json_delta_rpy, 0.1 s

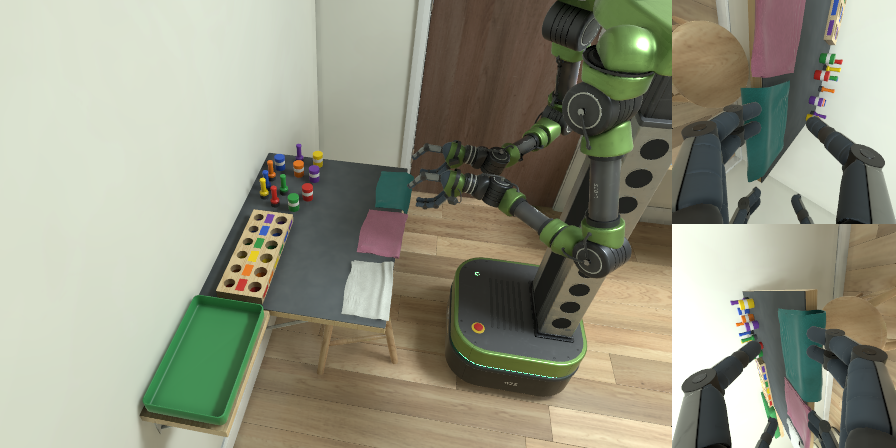R 444 -67 58, 88 -1 -48, -48 0 -88, 50, tips 0 -34 145, 12 33 146, -12 33 147. L 444 82 58, 88 1 -47, 47 0 88, 50, tips 0 34 146, 12 -33 147, -12 -33 147. Base. Camera 466 1283 1045, 14 -71 -69, -98 -19 0

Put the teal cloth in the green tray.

{"right": {"position": {"x": -3.5, "y": -0.2, "z": -6.3}, "rotation": {"roll": 0.0, "pitch": -3.6, "yaw": 0.0}}, "left": {"position": {"x": -3.7, "y": -0.3, "z": -6.4}, "rotation": {"roll": 0.1, "pitch": -3.7, "yaw": -0.1}}}
